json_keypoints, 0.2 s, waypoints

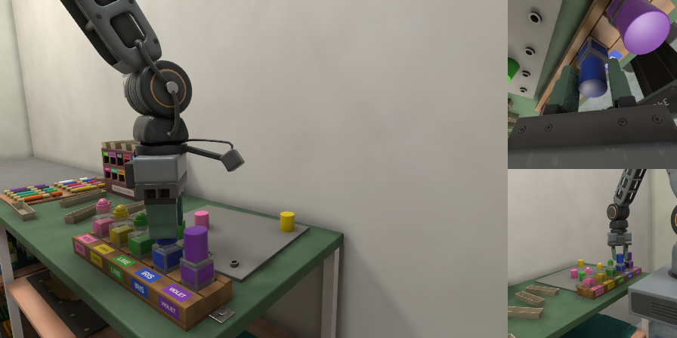R 377 -68 98, 0 0 -100, -72 -70 0, 37. Base. Camera 143 -418 250, 77 61 -18, 62 -78 -1
{"arm": {"points": [377.3, -68.0, 218.5, 397.9, -48.0, 98.5, 356.8, -88.1, 98.4]}, "base": [0.0, 0.0, 0.000]}

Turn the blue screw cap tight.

{"arm": {"points": [377.4, -68.1, 218.4, 394.1, -52.0, 98.4, 360.9, -84.3, 98.4]}}
